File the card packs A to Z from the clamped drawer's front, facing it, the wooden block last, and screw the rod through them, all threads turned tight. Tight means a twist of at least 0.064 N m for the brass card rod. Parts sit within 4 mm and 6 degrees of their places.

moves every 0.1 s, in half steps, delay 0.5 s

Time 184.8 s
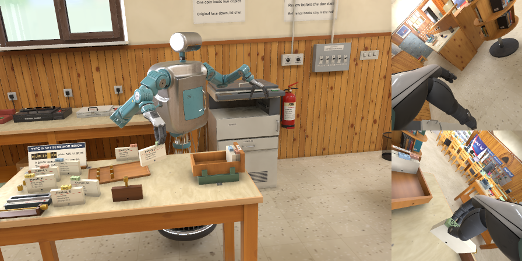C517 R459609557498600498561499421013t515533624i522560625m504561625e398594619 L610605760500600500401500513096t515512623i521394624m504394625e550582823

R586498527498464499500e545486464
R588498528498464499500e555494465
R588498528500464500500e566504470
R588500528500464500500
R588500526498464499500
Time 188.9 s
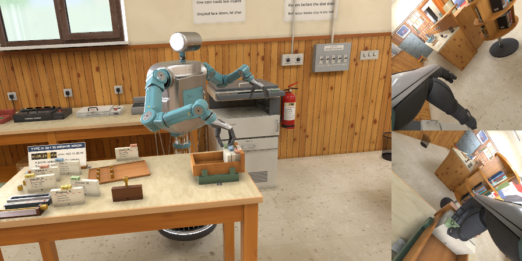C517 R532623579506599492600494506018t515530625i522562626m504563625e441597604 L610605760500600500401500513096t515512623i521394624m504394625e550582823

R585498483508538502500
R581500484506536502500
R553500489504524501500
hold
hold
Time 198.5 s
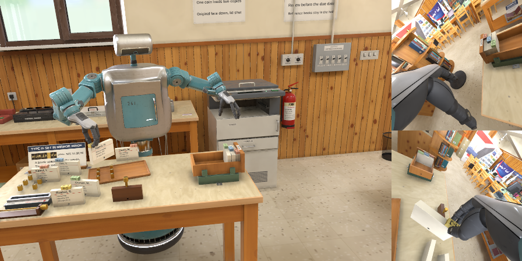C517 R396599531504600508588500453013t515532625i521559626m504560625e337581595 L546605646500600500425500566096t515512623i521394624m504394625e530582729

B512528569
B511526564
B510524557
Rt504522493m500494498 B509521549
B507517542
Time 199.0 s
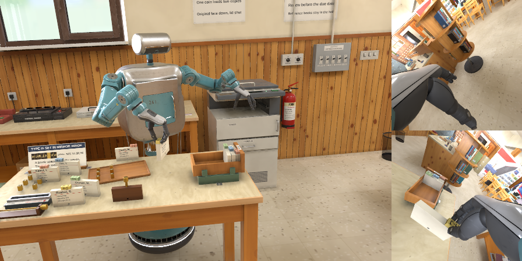C517 R464599535501600509598500481013t515532625i521559626m504560625e389581579 L573605690500600500409500541096t515512623i521394624m504394625e534582764

B506513533
B504509524
B503506514
hold
hold
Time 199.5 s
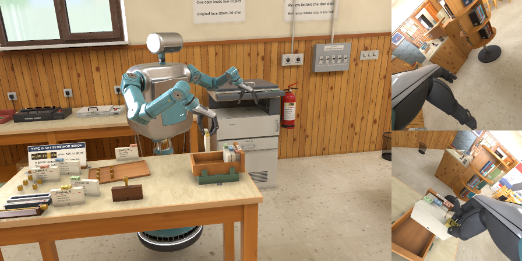C517 R512599551499600509600500504012t515532625i521559626m504560625e431581577 L584606726500600500402500519096t515512623i521394624m504394625e529582791

hold
hold
hold
hold
R500500500502500501500t502521492
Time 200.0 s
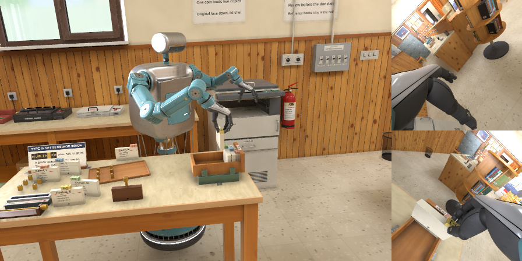C517 R525599557499600509600500510012t516532625i521560626m504560625e446581579 L586605737500600500401500513096t515512623i521394624m504394625e526582800

hold
hold
R506520502501498498500
R510540503499498498500
R511550505499498498500
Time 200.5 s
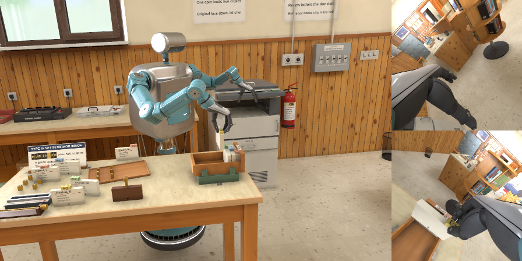C517 R525599557499600509600500510012t516532625i521559626m504560625e445581579 L586605736500600500401500513096t515512623i521394624m504394625e526582799

R509546505499498496500
R505548503
R502552501
R502558501
R502558501
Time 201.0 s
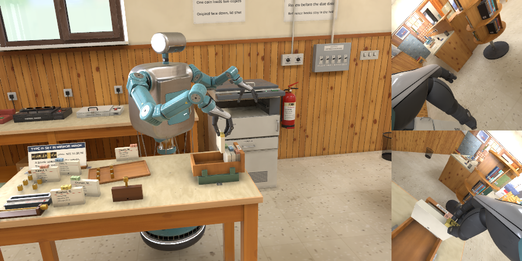C517 R526605557500600509599499511012t515532625i521559626m504560625e445583580 L586605736500600500401500513096t515512623i521394624m504394625e526582799

R500548500
R500532500
R506520502
R512510501
R510502501
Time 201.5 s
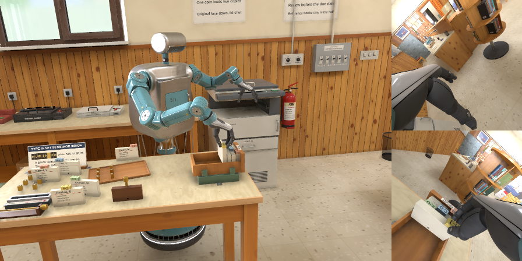C517 R527619558501600509599498512012t515532625i521559626m504560625e444590582 L586605736500600500401500513096t515512623i521394624m504394625e526582799

hold
hold
hold
hold
R500500500t501511497i500492498m500497499
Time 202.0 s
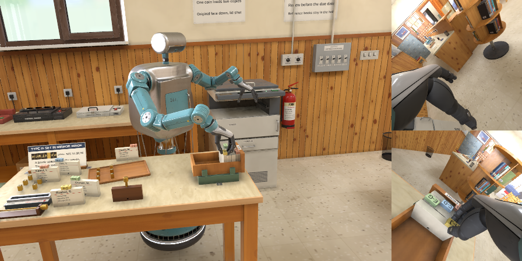C517 R529625558501600509599498511012t515532625i521559626m504560625e445592584 L586605736500600500401500513096t515512623i521394624m504394625e526582799

Rt499500500i500499500m500499500
Rt500499500i500501500m500501500
Rt500499500i500502500m500502500
Rt500499500i500502500m500503500
R502496501499502502500t500498500i500503500m500503500
R507478506498514501500t500493499i500508499m500508500
R516460510493526502500t500499499i500502499m500501500
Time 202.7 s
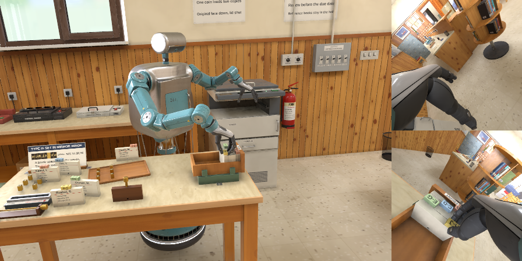C517 R529625558502600509599497512015t515530625i521560626m504560625e445592584 L586605736500600500401500513096t515512623i521394624m504394625e526582799

R528460518491534502500t500496500i500505500m500505500
R543468526493534502500t500495500i500506500m500505500
R550482530493534502500t500495500
R548490529493532502500
R530494518496522501500
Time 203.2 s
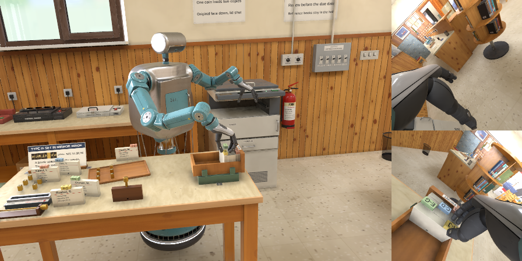C517 R530621559501600506600499502026t515526624i521567626m504567625e445592584 L586605736500600500401500513096t515512623i521394624m504394625e526582799

hold
hold
R500502500
hold
B500500498
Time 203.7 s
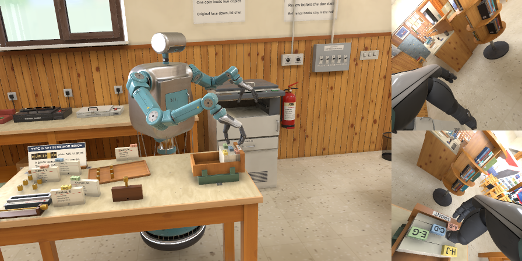C517 R541616565500600501597500476036t515521624i521572626m504572625e451592587 L586605736500600500401500513096t515512623i521394624m504394625e526582799

B499498493
B498497485
B498495476
B497494468
B496492460
B495491453
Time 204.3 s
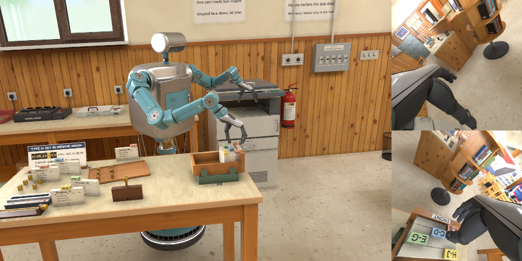C517 R541616565500600500597500474036t515521624i521573626m504572625e452592588 L586605736500600500401500513096t515512623i521394624m504394625e526582799

B495489447
B494488442
B493487436
B493487431
B492486427
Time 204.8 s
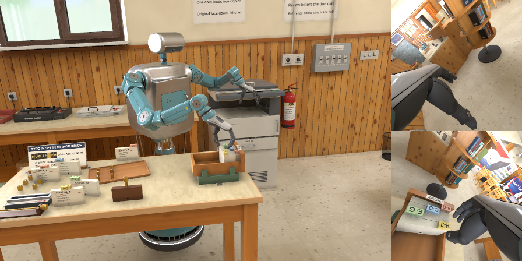C517 R524616555500600500593500464036t515521624i521573626m504572625e438592586 L586606721500600500403500523096t515512623i521394624m504394625e533582789

B492485423
B492484421
B492484419
B491484419
B491484419
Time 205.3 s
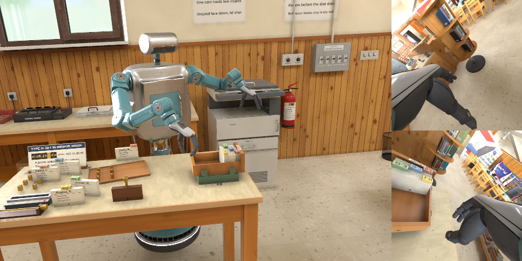C517 R476616536500600500581500441036t515521624i521573626m504572625e397592590 L579605681500600500412500548096t515512623i521394624m504394625e546582757

B491484419
B491485421
B492485423
B492486427
B493487431
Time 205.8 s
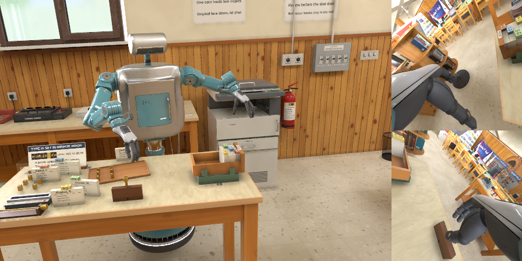C517 R422616531500600500562500421036t515521624i521573626m504572625e364592602 L560605641500600500428500570096t515512623i521394624m504394625e550582728

B493487435
B494488440
B495489447
B496491454
B496492461
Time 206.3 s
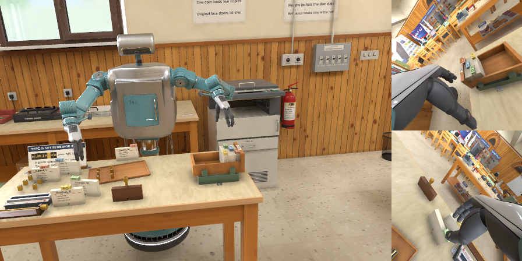C517 R359616544500600500533500406036t515521624i521573626m504572625e325592633 L526605605500600500455500589096t515512623i521394624m504394625e543582686

B496494468
B497495475
B499497483
B500498492
hold
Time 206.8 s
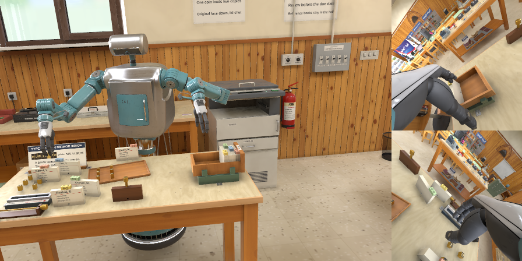C517 R325616561500600500515500401036t515521624i521573626m504572625e311592652 L500605588500600500473500596096t515512623i521394624m504394625e534582668

hold
hold
hold
R498506499t500501500i500499500m500499500
R496536499t500503500i500498500
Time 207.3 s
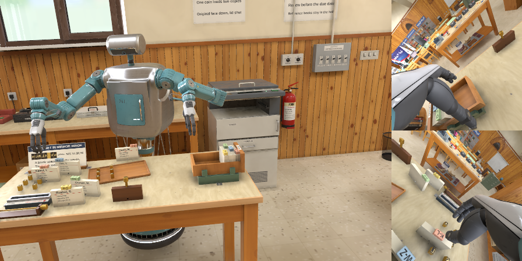C517 R311616570500600500506500400036t515521624i521573626m504572625e305592662 L488605583500600500481500598096t515512623i521394624m504394625e529582660

R494568500t501509499i499494499m501497499
R494580500t500502500i500498500m500499500
R492576500t501508499i500494499m500496499
R494562498t500497500i500501500m500499500
R498548499
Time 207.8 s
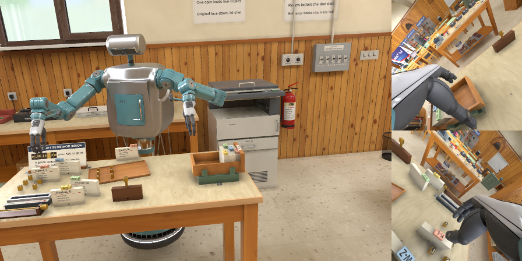C517 R312617570500600500506500400036t515521624i521573626m504572625e305592662 L488605583500600500481500598096t515512623i521394624m504394625e529582660

R500528500t499496501
hold
hold
Rt500503500i500498500m500498500
Rt500506500i500496501m500496501
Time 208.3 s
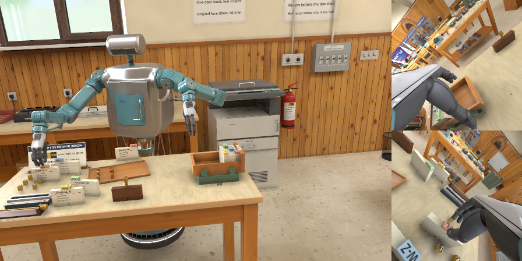C517 R310634570500600500506500400024t516529624i521567625m504568625e307598665 L488605583500600500481500598096t515512623i521394624m504394625e529582660

Rt500506500
Rt500505500i500495500m500495500
Rt500505500i500493500m500494500
Rt500505500i500493500m500494500
Rt500500499i500494500m500497500
Rt500505499i500497499m500498499
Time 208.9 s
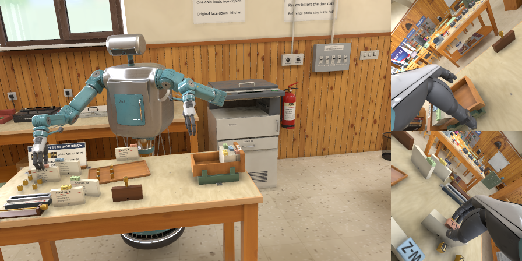C517 R310638570500600500506500400024t515528625i521567626m504566625e308599665 L488605583500600500481500598096t515512623i521394624m504394625e529582660

Rt501513496i500493497m500497498
Rt502521493i499490495m500495497
Rt502522492i499488495m500494497
Ri499487495m500493497
hold
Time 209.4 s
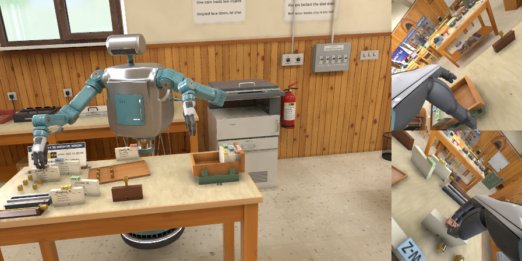C517 R310638570500600500506500400015t515531625i521561626m504561626e308599665 L488605583500600500481500598096t515512623i521394624m504394625e529582660

Rt502519493
hold
hold
hold
R500466500
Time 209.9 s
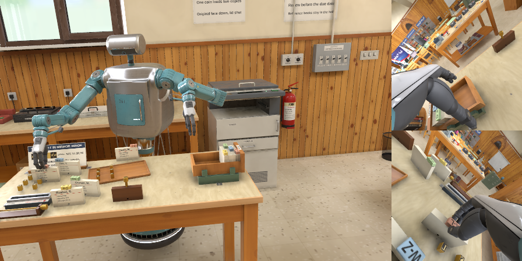C517 R310638570500600500506500400013t515533624i521561625m504561625e308599665 L488605583500600500481500598096t515512623i521394624m504394625e529582660

R500432500
R500406500
R501398502
R508390500500498500500
R518394501500494500500
R531412502500482500500
R539432502500470500500
R551450503500462500500
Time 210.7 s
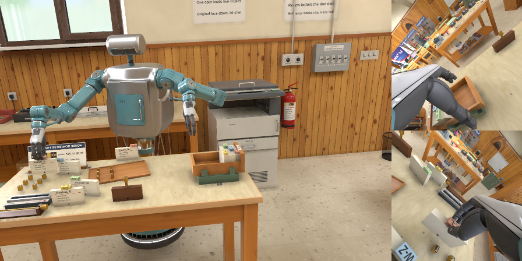C517 R310624570500600500506500400013t515533624i521561625m504561625e306595664 L488605583500600500481500598096t515512623i521394624m504394625e529582660

R561462504500462500500
R567476503500462500500t501519493
R570484502502460501500
R572492503502460501500
R574496503500462500500
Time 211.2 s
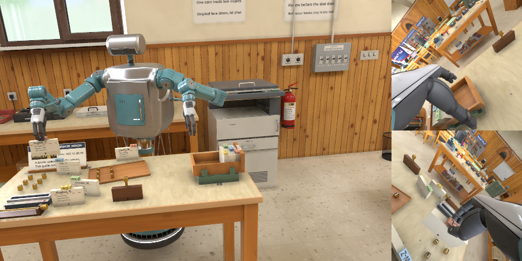C517 R317601571500600500522500402012t515533624i521561625m504561625e305586658 L488605583500600500481500598096t515512623i521394624m504394625e529582660

R573500505501462498500
R573500505501462498500
R574500503500462500500
R567500503500464500500
R543500503500476500500
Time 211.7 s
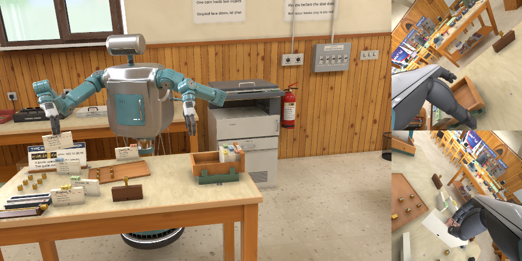C517 R335596571499600500554501416013t515533624i521560625m504561625e310582653 L488605583500600500481500598096t515512623i521394624m504394625e529582660

R516498500
hold
hold
hold
B500502503
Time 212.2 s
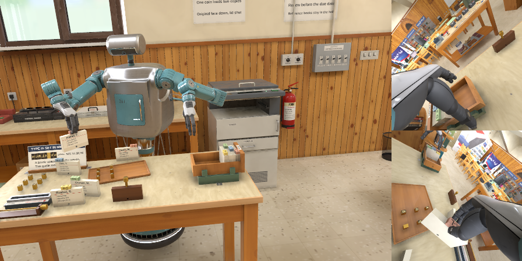C517 R353596572500600500579500439013t515533624i521560625m504561625e318580647 L488605583500600500481500598096t515512623i521394624m504394625e529582660

B500506511
B501513522
B501520534
R504500499 B501527545
B501533554
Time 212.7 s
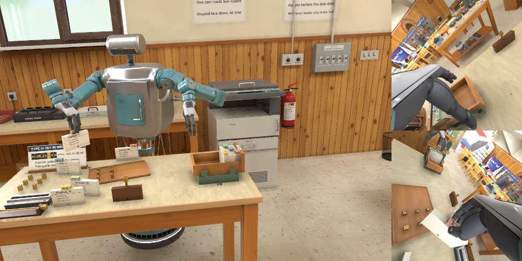C517 R354596572500600500580500440013t515533624i521560625m504561625e320579646 L489605583500600500480500598096t515512623i521394624m504394625e529582660

B501537562
B500540569
B500543573
B500544575
B500545576
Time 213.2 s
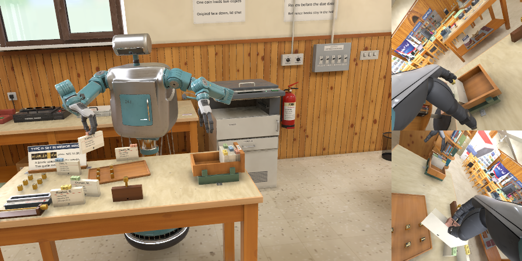C517 R380596563500600500586500450013t515533624i521560625m504561625e333579635 L512605590500600500469501595096t515512623i521394624m504394625e541582669

B500544575
B500542572
B501539568
B501536561
B501531553
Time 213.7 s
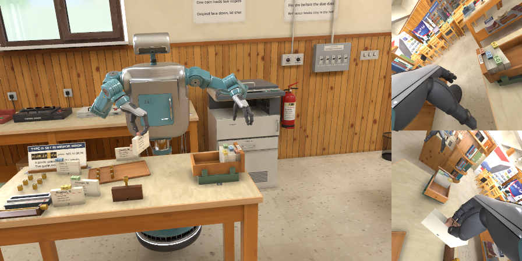C517 R441596554500600500597500475013t515533624i521560625m504561625e376579611 L561605616500600500444500583096t515512623i521394624m504394625e567582699

B501525543
B501519532
B500513521
B500506510
Rt500519493
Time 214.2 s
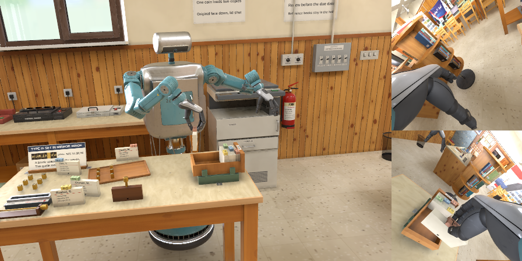C517 R500596562499600500600501501013t515533624i521560625m504561625e423579600 L600606652500600500425500566096t515512623i521394624m504394625e584582735

hold
hold
hold
hold
hold
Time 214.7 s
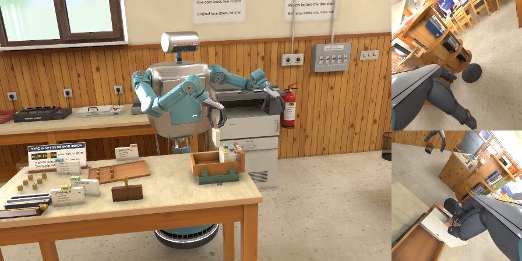C517 R520596568499600500600501510013t515533624i521560625m504561625e444579599 L611606667500600500419500559096t515512623i521394624m504394625e589582751

hold
R506526502501500498500
R512554501502500494500
R512566501500500494500
R512560501500500494500
R508556502
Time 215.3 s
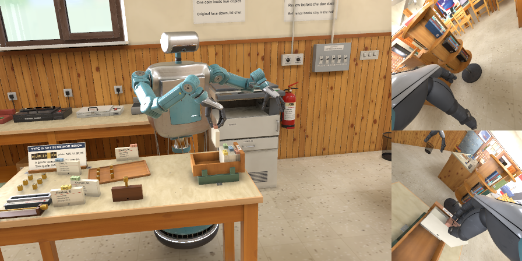C517 R519596568500600500600500510013t514533624i521560625m504561625e443579599 L611605666500600500419500559096t515512623i521394624m504394625e589582750

R502556501
R500558500
R498558499
R500548500
R502532501
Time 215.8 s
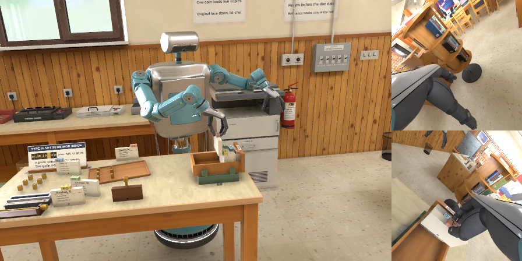C517 R522610568504600500599496510013t514533624i521560625m504561625e442587602 L611605666500600500419500559096t515512623i521394624m504394625e589582750

R506520502
R508510500
hold
R502500501
hold
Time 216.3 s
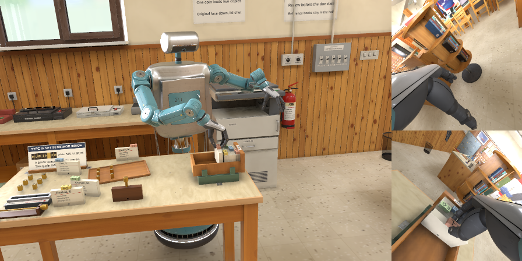C517 R522624568504600500599496510013t514533624i521560625m504561625e442593605 L611605666500600500419500559096t515512623i521394624m504394625e589582750

hold
Rt501510497i500493498m501496498
Rt501500500i500499500m500499500
Rt500499500i500501500m500501500
Rt500499500i500502500m500502500
Rt500499500i500502500m500503500
